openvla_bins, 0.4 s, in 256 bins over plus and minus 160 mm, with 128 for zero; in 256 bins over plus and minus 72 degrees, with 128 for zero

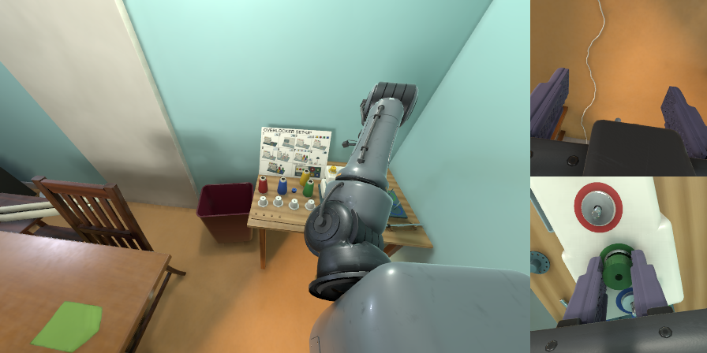R 457 -32 898, 0 72 69, 26 -67 69, 27. L -302 607 508, 0 72 69, 7 -69 72, 94. Base. Head -86 44. Camera 799, 0 -72 -69

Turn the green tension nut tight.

128 128 128 128 150 149 0 128 128 128 128 128 128 255 128 128 128 128 128
